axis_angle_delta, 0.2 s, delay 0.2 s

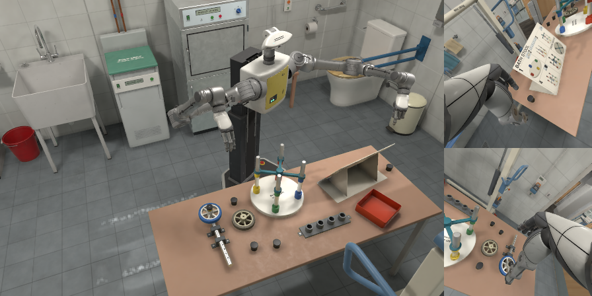R 228 -571 1163, 5 -3 -100, 87 -50 6, 104, tips 9 -10 133, 25 112 135, 7 113 135, -11 113 131. L 728 337 1003, 1 -4 -100, -43 90 -5, 39, tips 12 -13 134, 16 -90 135, 7 -47 80, -11 -44 71. Base. Camera 1053 -1496 2207, -51 55 -66, 75 66 -3

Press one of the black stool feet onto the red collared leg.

right position: 0.0 0.0 0.0; rotation: -1.00 -0.10 -0.01 0.1; thumb: 0.0 0.0 0.0; index: 0.0 0.0 0.0; ring: 0.0 0.0 0.0
left position: 5.6 -6.5 -6.8; rotation: 0.01 -0.06 1.00 6.7; gripper: 4.0; thumb: 0.1 0.0 0.0; index: 0.0 0.0 0.0; middle: 0.0 0.0 0.0; ring: 0.0 0.0 0.0
base: 0.0 0.0 0.0
